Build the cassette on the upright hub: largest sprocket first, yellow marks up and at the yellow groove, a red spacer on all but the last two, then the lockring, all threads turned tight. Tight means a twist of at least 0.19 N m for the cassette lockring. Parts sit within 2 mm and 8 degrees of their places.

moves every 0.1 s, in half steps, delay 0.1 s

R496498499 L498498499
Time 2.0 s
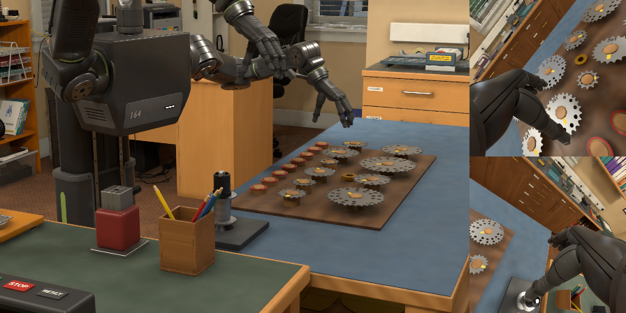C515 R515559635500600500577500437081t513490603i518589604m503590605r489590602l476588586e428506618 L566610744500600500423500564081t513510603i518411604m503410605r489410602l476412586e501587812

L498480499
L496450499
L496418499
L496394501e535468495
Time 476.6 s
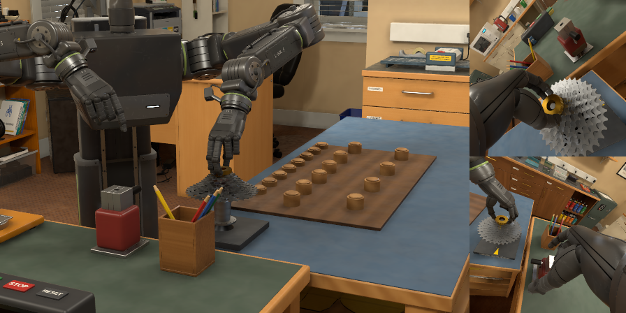C515 R439580605521596520569500428048t512498605i512580605m505537562r492534555l482532550e343551637 L493605613502600502554498584034t513484605i520437606m505436605r492466549l482467544e542546696

L502498501497636503500
L501498502498636506500e460566433
L499498504500630506500
L499498504500596506500t498489498i499509498r499499499l500499500
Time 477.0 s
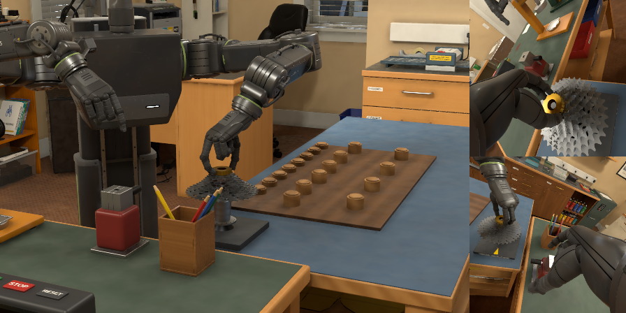C515 R439580605521596520569500428048t512498605i512580605m505537562r492534555l482532550e343551637 L494605613502600500594498535034t514483605i520437606m505437605r492465548l482466543e540556690

hold
hold
Lt498490498i499507499m500504499r500499499
L499498504500504500500t499492498m500503499
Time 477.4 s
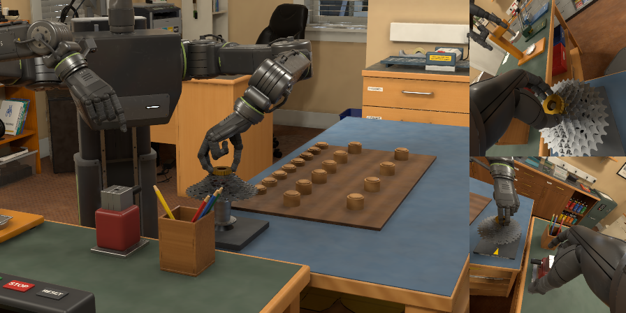C515 R439580605521596520569500428048t512498605i512580605m505537562r492534555l482532550e343551637 L493605613500600500600500504034t513484605i520437606m505437605r491465547l482465543e534560683

Lr500499500
Lt500491498m500504499
Lt500494499i500505499m500502499
Lt500498500i500501500m500501500
L501498502500492500500t500501500i500499500m500499500
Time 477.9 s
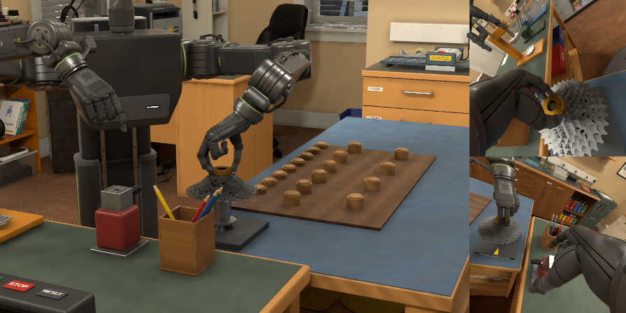C515 R439580605521596520569500428048t512498605i512580605m505537562r492534555l482532550e343551637 L493605613500600500600500503035t513485604i520437606m505437605r491464547l482465543e534560683

L501498502500458500500t500501500i500498500m500498500e523490523
L501500502500420500500t500502500i500498500m500498500
L501498504498390499500t500502500i500497500m500497500e549458563
L501498504498376501500t500505500i500495500m500495500r500501501l500501501
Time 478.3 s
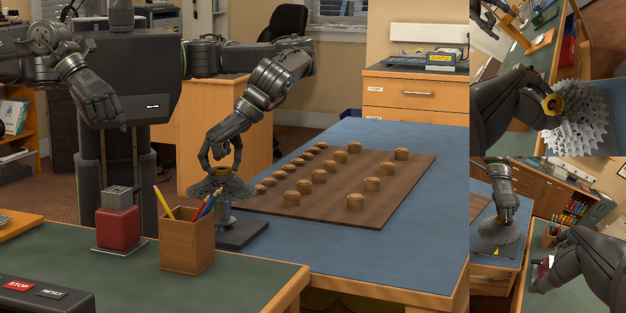C515 R439580605521596520569500428048t512498605i512580605m505537562r492534555l482532550e343550637 L494605613501600501593498536040t513487604i520434606m505434605r491464547l482465543e539557689

L499496504497370503500m500496500r500500503l500500502e521416553
L497496503497368503500r500502504l500501503
L495496505497370503500r500501502l501502503e475396516
L495496505497372503500r500502504l501502504e465416499
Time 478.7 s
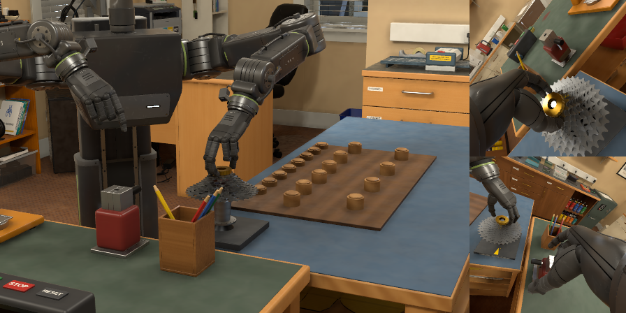C515 R439580605521596520569500428048t512498605i512580605m505537562r492534555l482532550e343551637 L494605613502600501554498584048t512491604i520430606m505430605r491465551l482466545e542547695

L497496503495372503500
L500494500494370500500r500501503l500500503
L501494498494366498500r500500502e433462449
L501494498494366498500
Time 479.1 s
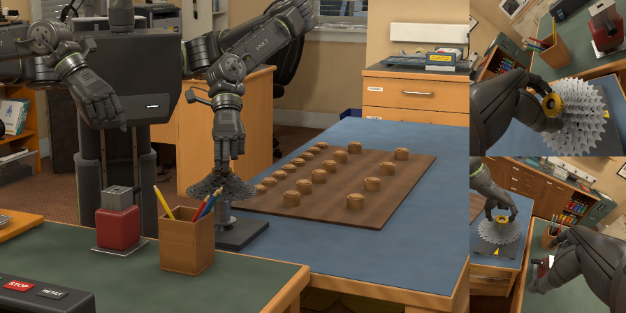C515 R439580605521596520569500428048t512498605i512580605m505537562r492534555l482532550e343550637 L493605614499600502479498598048t512491604i520430606m505430605r492467554l482467549e533534692

L498496499496366499500e404470432
L499496502497366497500r500500501e390472431
L499496502499364496500e380474432
L499496504501370496500e380484438
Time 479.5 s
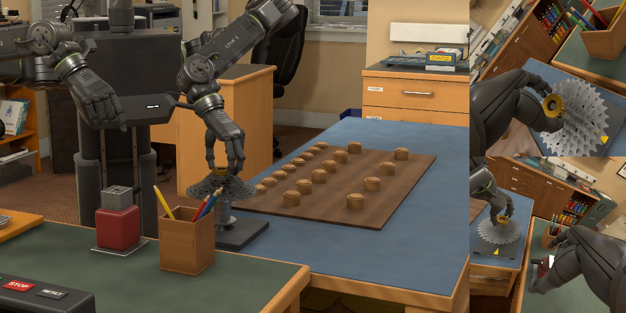C515 R439580605521596520569500428048t512498605i512580605m505537562r492534555l482532550e343551637 L494605613498600500419499558048t512491604i520430606m505430605r492466555l482467550e518529682

L497496503501402498500
L497496503499442498500
hold
L501498504
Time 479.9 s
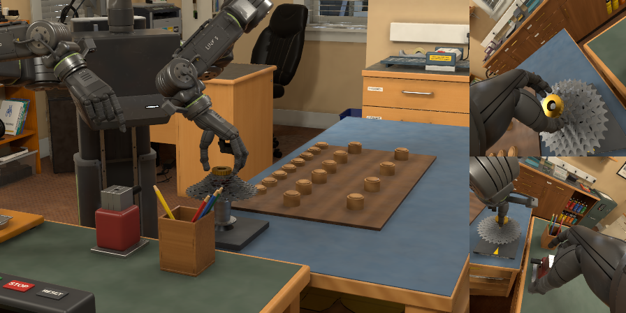C515 R439580605521596520569500428048t512498605i512580605m505537562r492534555l482532550e343551637 L493605613499600499402499521048t512491604i520430606m505430605r492466556l482467550e508528677

hold
hold
Lt500497500i500502500m500502500e490496497
Lt500495500i500507500m500505500
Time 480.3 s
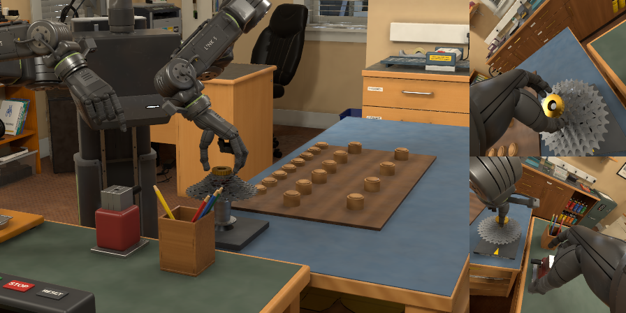C515 R439580605521596520569500428048t512498605i512580605m505537562r492534555l482532550e343551637 L493605613500600499402500519048t512491604i520430606m505430605r492466556l482467550e507528676

Lt500495500i500510500
Lt500495500i500505500m500505500
L501498502500502500500t500496500m500505500
L501498504500508500500t500496500m500505500
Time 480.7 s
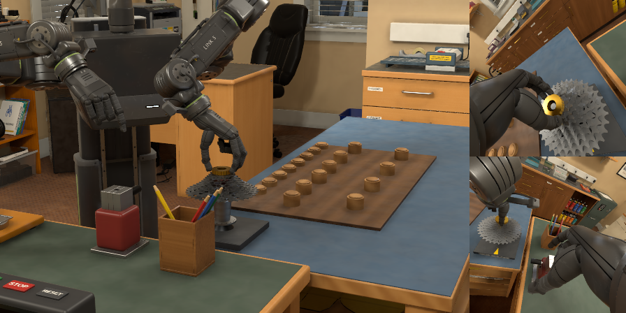C515 R439580605521596520569500428048t512498605i512580605m505537562r492534555l482532550e343551637 L493605613500600499402500519037t513486604i520437606m505436605r492466556l482467550e506527676

L501498502500540500500t500498500i499504500m500501500e519488515
L501500502500578500500t500494499i499506499m500502499r500500499l500500499
L501500504500610500500t500489498i499508498m500505498r500500497l501500498e579494546
L500500506500624500500t499488498e611522555
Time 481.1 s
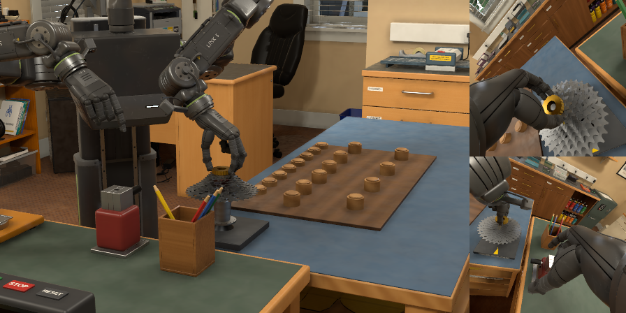C515 R439580605522595520569500428048t512498605i512580605m505537562r492534555l482532550e343551637 L493605613500600500413500549034t514485604i520439606m505437605r492466555l482467549e512525680

L500498506500632500500t499487498i500508499m500506499l501500498e628548562
L503498505498634499500t499488498r500500498l500500498
L503498505498634499500r500500498
L503498505498634499500r500500498l500500498
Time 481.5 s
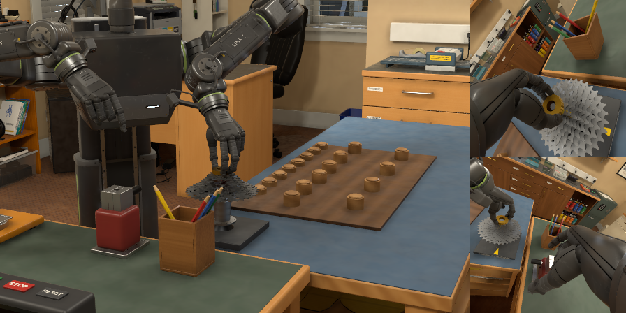C515 R439580605521596520569500428048t512498605i512580605m505537562r492534555l482532550e343551637 L493605613500600501467499595034t514484604i521439606m506437605r492467552l482467547e530532690

L503498505498634501500
L503498503498634501500t498489498r500500498l500499498e564580532
L503498503495634503500
L506498502495634503500
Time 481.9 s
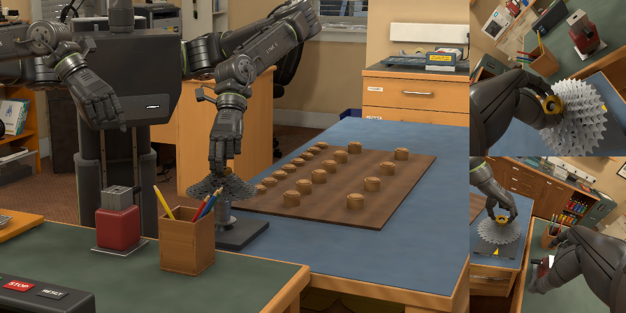C515 R439580605521596520569500428048t512498605i512580605m505537562r492534555l482532550e343551637 L493605613501600502539498592033t513484604i521439606m505437605r492467550l482466545e540542696

L506498502497634503500t500489498m500507498r500499498l500499498
L504498501497634503500
L501500502498636506500e461564438
L501500502498630506500
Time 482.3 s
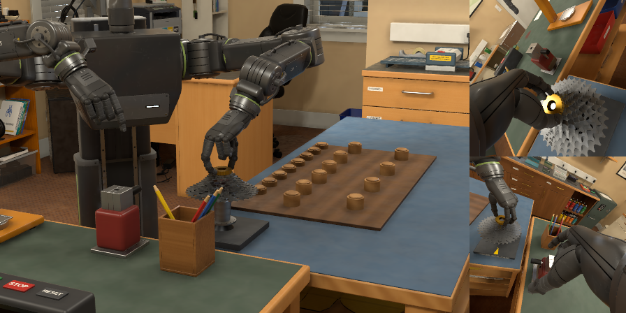C515 R439580605521596520569500428048t512498605i512580605m505537562r492534555l482532550e343551637 L493605613502600500590498544034t514484605i521438606m506437605r492466548l482465543e540556690

L501498502498596506500
Lt498489498i498509498r500499499
hold
hold
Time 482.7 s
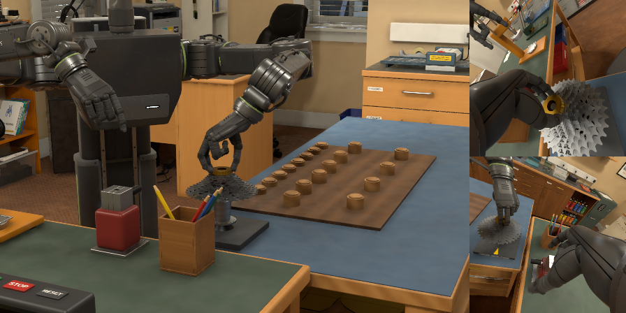C515 R439580605521596520569500428048t512498605i512580605m505537562r492534555l482532550e343551637 L493605613500600499600500505034t514484605i521438606m506437605r492465547l482465543e535559684

hold
hold
Lt498491499i499506499m500505499r500499500
L501498502502494501500t499497500i500502500m500502500
L502500501502460501500t500501500i500499500m500499500r500501500e520488524
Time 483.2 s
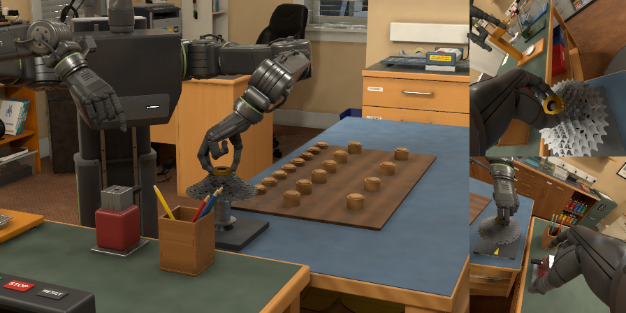C515 R439580605521596520569500428048t512498605i512580605m505537562r492534555l482532550e343551637 L493605613500600499600500503034t514484605i520438606m506437605r492465547l482465543e534560683

L502500501500420500500t500501500i500499500m500499500r500501500
L501500502500390500500t500502500i500498500m500498500
L501498504499374502500t500502500i500498500m500498500e540440565
L499496504497370503500t500505500i499494500m500495500r500500501l500500501
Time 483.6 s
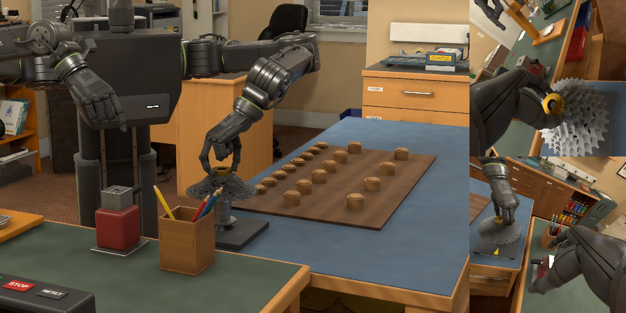C515 R439580605521596520569500428048t512498605i512580605m505537562r492534555l482532550e343551637 L494605613502600500590498543038t514486605i521435606m506435606r492465547l482465543e539557689

L497496503497368503500i499493499m500494500r500500503l501502502
L496496505497370503500t499504500i499495499m500494500r499499504l500501503
L496496505497372503500i500499500m500498500r500501505l501502504e465416499
L497496503497372503500i500501500m500501500r500501503l500501505
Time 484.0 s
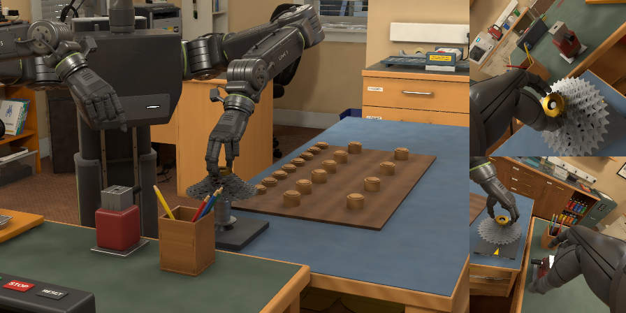C515 R439580605521596520569500428048t512498605i512580605m505537562r492534555l482532550e343551637 L494605613501600502539498592049t513491605i520429605m506429606r492465550l482467545e540542696

L499496502495368503500r500500502
L501496498494366500500r500500502e433464449
L501494498494364498500
L500494500497364497500r500500502e403470430
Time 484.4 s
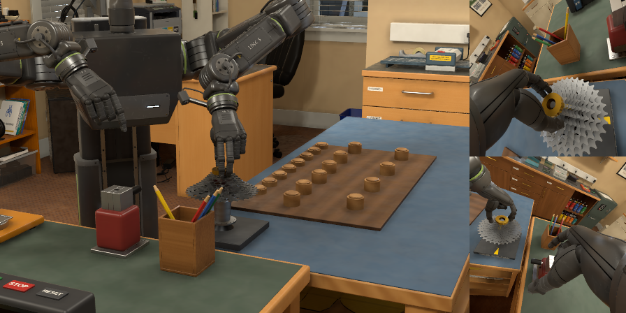C515 R439580605521596520569500428048t512498605i512580605m505537562r492534555l482532550e343551637 L493605614498600501470498595049t513491605i520430605m506430606r492466554l482468549e533534692

L499496502499364498500l500500501e393472429
L499496502499366496500r500500501e380474432
L499496504499370496500e381486436
L497496503499402496500
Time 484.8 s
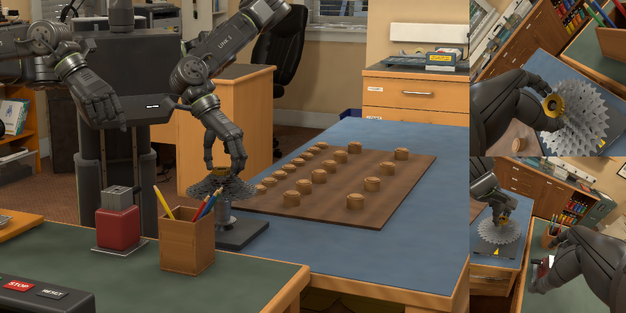C515 R439580605521596520569500428048t512498605i512580605m505537562r492534555l482532550e343551637 L494605613498600500414499551049t513491605i520430605m506430606r492466555l482468550e518529682

hold
L499498504501474498500
hold
hold
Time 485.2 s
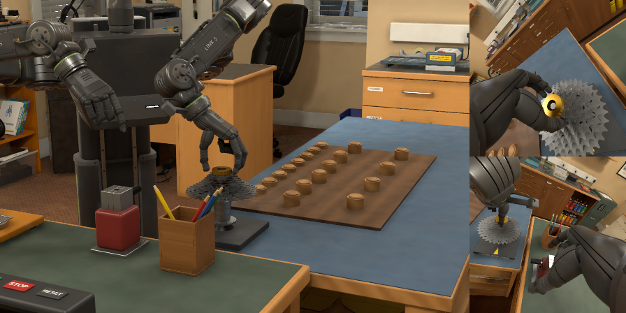C515 R439580605521596520569500428048t512498605i512580605m505537562r492534555l482532550e343551637 L493605613500600500402500520049t513491605i520430605m506430606r492466555l482468550e508528677

hold
Lt500499500i500502500m500503500e490494499
Lt500493500i500508500m500506500
Lt500490500i500510500
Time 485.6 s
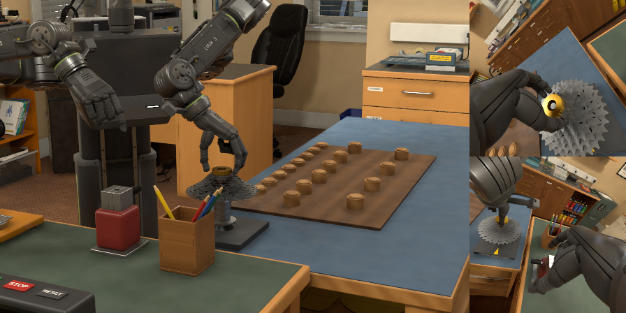C515 R439580605521596520569500428048t512498605i512580605m505537562r492534555l482532550e343551637 L493605613500600500402500519047t513491605i520431605m506432606r492466555l482468550e507528676

Lt500494500i500505500m500506500
Lt500496500i500500499m500505500
L501498502500508500500t500498499i500503499m499502499
L501498502500540500500t500492498i499506499m499503498r500500499l501499498e518486517
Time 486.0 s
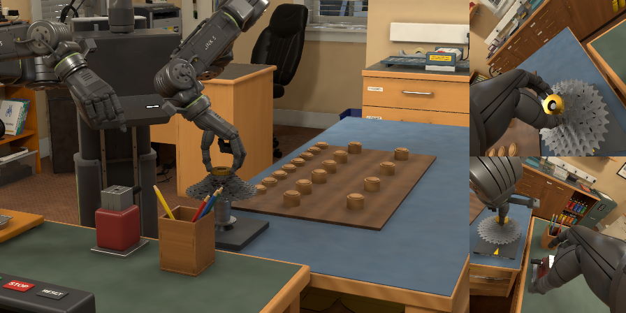C515 R439580605521596520569500428048t512498605i512580605m505537562r492534555l482532550e343551637 L493605613500600500402500520036t513485605i520436605m506437606r492466555l482468550e506527676

L501498502500578500500t500491498r500500497
L501498504500610500500m500504499e580492549
L500498506500626500500t499491499l500500498e613522556
L501498504499632502500t499490498i500505499m501505499r500500498l500500498e630548562
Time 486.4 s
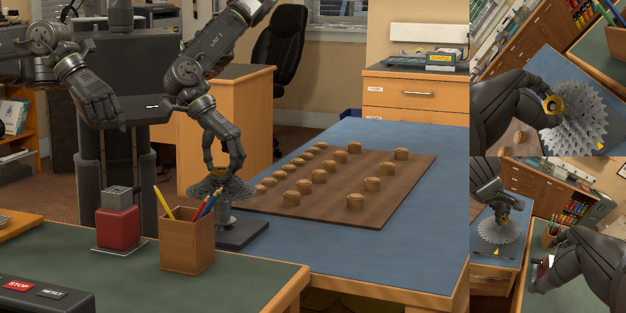C515 R439580605522595520569500428048t512498605i512580605m505537562r492534555l482532550e343551637 L493605613500600500418500557034t514484604i520438605m505437605r492466553l482467548e512525680

L503498505498632501500t498489498i500506499r500500498
L503498505498634501500t498489498m500506499r500500498l501500498
L503498505496634499500r500500498
L503498505496634499500r500500498l500500498
